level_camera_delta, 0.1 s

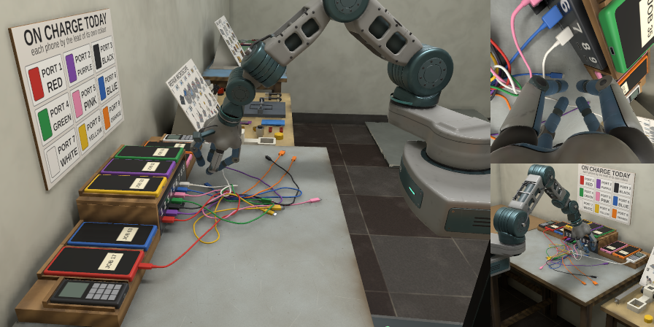R -93 470 1007, -33 90 29, 0 -31 95, 27, tips 0 -23 158, 23 0 158, 0 23 157, -23 0 157. Base. Camera 530, 0 42 91, 100 0 0

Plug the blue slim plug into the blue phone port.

R498504497500500500501i500500500m500500500r499500500 B500500500
